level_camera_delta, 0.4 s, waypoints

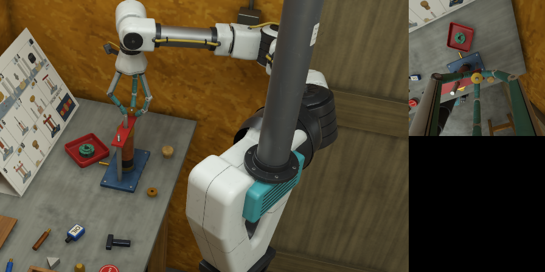R -121 1080 1319, 0 100 0, 90 0 43, 23, tips 0 -18 198, 15 9 199, -16 10 199. Base. Camera 2078, 5 66 75, 100 -8 0

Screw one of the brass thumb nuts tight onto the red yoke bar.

R500499500500494500488t500500500i500500500m500500500 B500500500
